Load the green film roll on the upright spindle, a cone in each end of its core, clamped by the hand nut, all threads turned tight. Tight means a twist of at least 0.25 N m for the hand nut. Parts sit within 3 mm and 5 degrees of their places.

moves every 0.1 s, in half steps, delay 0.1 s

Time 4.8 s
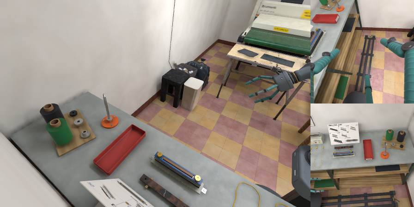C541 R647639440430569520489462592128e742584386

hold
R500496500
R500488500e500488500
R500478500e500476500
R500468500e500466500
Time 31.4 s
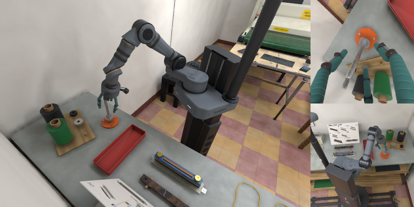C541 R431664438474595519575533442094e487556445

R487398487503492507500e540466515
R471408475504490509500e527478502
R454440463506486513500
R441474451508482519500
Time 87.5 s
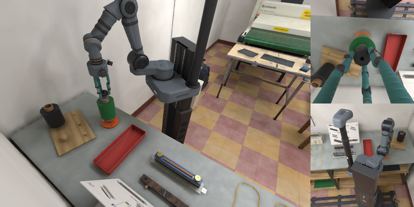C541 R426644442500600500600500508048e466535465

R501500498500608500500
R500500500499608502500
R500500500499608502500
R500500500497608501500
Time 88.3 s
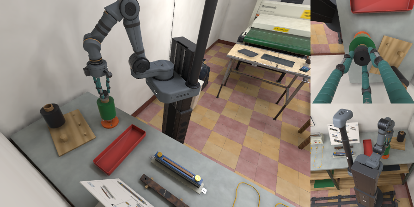C541 R426644441500600500500500400048e469534458

R502500501500608500500
R502500501500608500500
R502500501499608502500
R503500502499608502500
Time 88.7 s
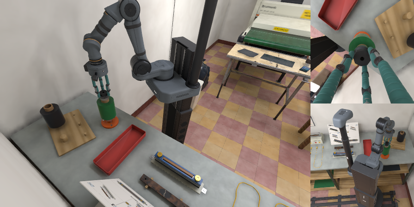C541 R426644441500600500426500433048e470534454

R503500502500608500500
R503500502500608500500
R503500502499608502500
R503500502499608502500
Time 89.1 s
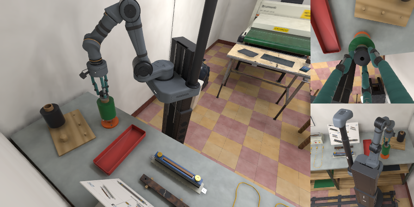C541 R425644441500600500400500509048e471535450

R503500502500608500500
R503500502498608499500
R503500502500600500510
R504500500500562500500
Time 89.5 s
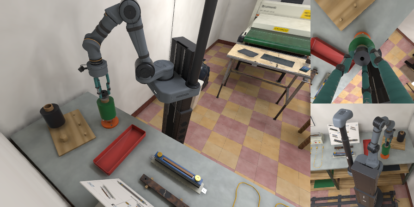C541 R425645441500600500439500579048e472535447

hold
R500500500500502500500
R497502501500492500500
R498502499500454500500
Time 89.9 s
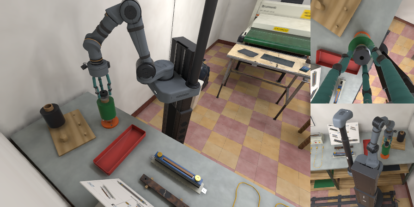C541 R426645441500600500453500588058e473535446

R500500500500416500500
R500498500500398500500
R500500500500394500500
R500500500500394500500
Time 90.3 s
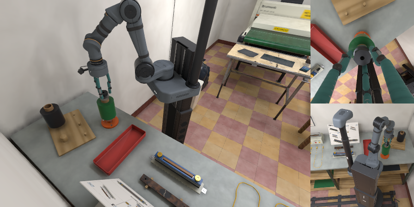C541 R426645441500600500415500553058e472535448

R500500500500396500500
R500500500500396500500
R500500500500396500500
R500500500501396498500
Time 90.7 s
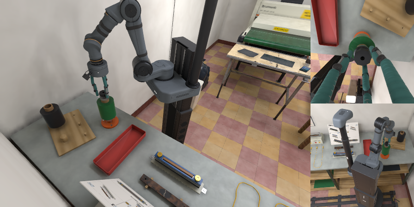C541 R426645441499600500406499466058e472535451

R500500500501394498500
R500500500498394499500
R500500500498396499500
R499500502500396500500
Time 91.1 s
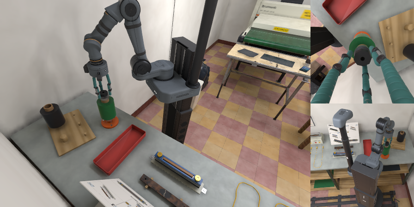C541 R426645441500600500460500408058e470534454

R500500500500396500500
R500500500500396500500
R500500500500396500500
R500500500500396500500
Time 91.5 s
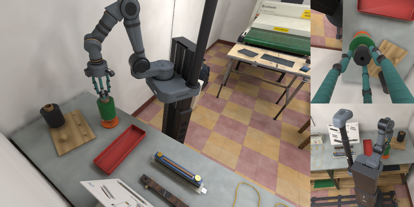C541 R426645441499600500538501408058e469534458

R500500500501394498500
R500500500501394498500
R500500500500396500500
R500500500500396500500
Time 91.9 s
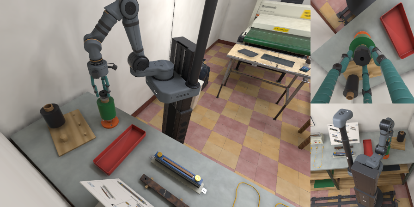C541 R426645441500600501589501455058e467534462

R500500500500396500500
R500500500501396498500
R500500500501396498500
R500500500500396500500
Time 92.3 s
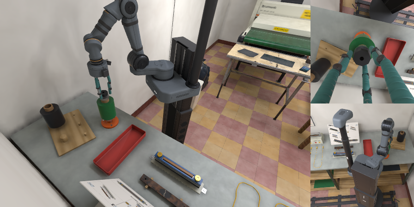C541 R426645441500600501591500542058e466535465

R498500499498402499500
R500500500498440499500
R500500500500480500500
hold
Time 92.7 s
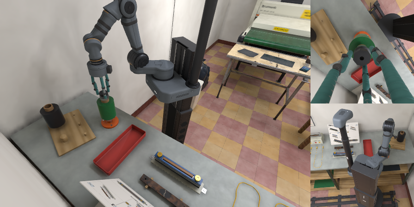C541 R426645441500600500555500584058e464535468

R500500500500500500485
hold
hold
hold
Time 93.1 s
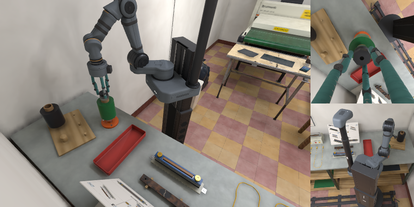C541 R426645441500600500553500585051e464535468

hold
hold
R500500500500500500493
R500500500500500500504
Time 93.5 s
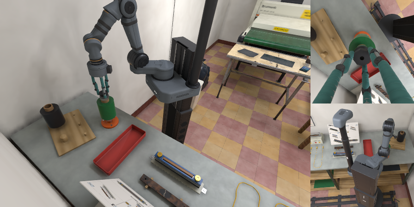C541 R426645441500600500554500584048e464535468

hold
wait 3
R500500500500546500500
R500502500500590500500
R500502500500604500500
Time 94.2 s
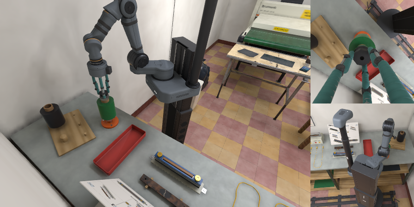C541 R426645441500600500572500569048e465535467

R502502501500606500500
R502500501498606499500
R502500501498606499500
R502502501500606500500
